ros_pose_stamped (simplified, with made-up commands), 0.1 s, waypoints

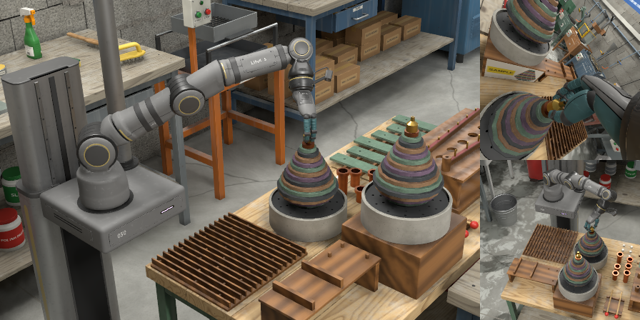R 455 374 259, 0 0 -100, 71 -71 0, 17, tips 12 24 104, 20 53 105, 5 54 105. Base. Camera 1501 -949 1089, -62 63 -47, 73 68 -4
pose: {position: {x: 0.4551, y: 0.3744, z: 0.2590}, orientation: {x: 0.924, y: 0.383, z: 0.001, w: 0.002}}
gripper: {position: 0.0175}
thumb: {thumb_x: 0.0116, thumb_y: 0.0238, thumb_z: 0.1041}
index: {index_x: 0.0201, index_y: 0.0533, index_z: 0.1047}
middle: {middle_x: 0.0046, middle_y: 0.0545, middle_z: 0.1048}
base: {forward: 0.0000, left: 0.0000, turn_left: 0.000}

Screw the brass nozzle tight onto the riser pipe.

pose: {position: {x: 0.4538, y: 0.3726, z: 0.2603}, orientation: {x: 0.931, y: 0.365, z: 0.000, w: 0.002}}
gripper: {position: 0.0032}
thumb: {thumb_x: 0.0147, thumb_y: 0.0417, thumb_z: 0.0978}
index: {index_x: 0.0187, index_y: 0.0457, index_z: 0.1022}
middle: {middle_x: 0.0050, middle_y: 0.0467, middle_z: 0.1016}
base: {forward: 0.0005, left: -0.0007, turn_left: 0.000}
